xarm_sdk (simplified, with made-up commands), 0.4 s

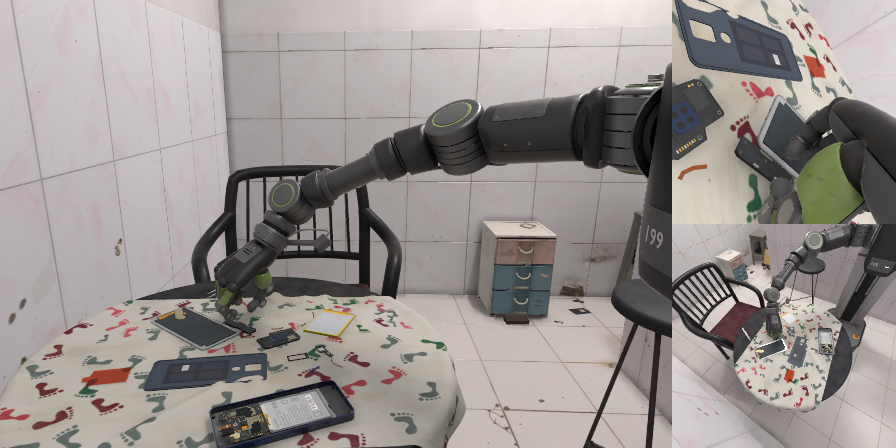R 613 -320 21, 11 -11 -99, 70 71 0, 12, tips 19 32 97, 20 69 97, 6 50 71, -12 46 63, -26 44 58. Camera 399 429 383, 6 -96 -26, -100 -6 -1
arm.set_servo_cartesian([612.8, -319.7, 20.5, 179.9, 8.9, 135.5])
arm.set_gripper_position(118)
arm.move_thumb(18.6, 31.6, 97.2)
arm.move_index(20.5, 69.2, 97.5)
arm.move_middle(6.3, 49.7, 70.6)
arm.move_ring(-12.1, 45.9, 63.4)
arm.move_little(-25.6, 43.8, 57.6)

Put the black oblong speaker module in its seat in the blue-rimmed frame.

arm.set_servo_cartesian([614.7, -316.6, 16.4, 179.9, 8.1, 136.2])
arm.set_gripper_position(131)
arm.move_thumb(18.7, 30.5, 97.3)
arm.move_index(20.1, 69.7, 97.5)
arm.move_middle(6.2, 49.9, 69.9)
arm.move_ring(-12.1, 45.9, 63.6)
arm.move_little(-25.5, 43.8, 57.7)
